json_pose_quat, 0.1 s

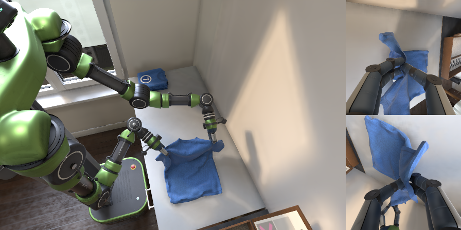R 415 -95 959, 48 -24 -85, -34 84 -43, 0, tips 0 -4 141, 12 6 144, -12 7 145. L 687 -94 958, 12 -45 -88, -18 -88 43, 0, tips 0 5 142, 12 -7 145, -12 -7 145. Base. Camera 342 -490 1925, 15 54 -83, 97 -25 1
{"right": {"position": [0.415, -0.095, 0.959], "rotation": [0.214, -0.220, 0.935, -0.178], "gripper": 0.000, "thumb": [0.000, -0.004, 0.141], "index": [0.012, 0.006, 0.144], "middle": [-0.012, 0.007, 0.145]}, "left": {"position": [0.687, -0.094, 0.958], "rotation": [0.228, 0.967, -0.074, 0.081], "gripper": 0.000, "thumb": [0.000, 0.005, 0.142], "index": [0.012, -0.007, 0.145], "middle": [-0.012, -0.007, 0.145]}, "base": [0.000, 0.000, 0.000]}

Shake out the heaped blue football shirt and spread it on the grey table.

{"right": {"position": [0.415, -0.066, 0.933], "rotation": [0.215, -0.230, 0.931, -0.185], "thumb": [0.000, 0.008, 0.134], "index": [0.012, -0.004, 0.140], "middle": [-0.012, -0.004, 0.139]}, "left": {"position": [0.687, -0.065, 0.932], "rotation": [0.225, 0.967, -0.076, 0.089], "thumb": [0.000, -0.008, 0.135], "index": [0.012, 0.006, 0.139], "middle": [-0.012, 0.004, 0.139]}}
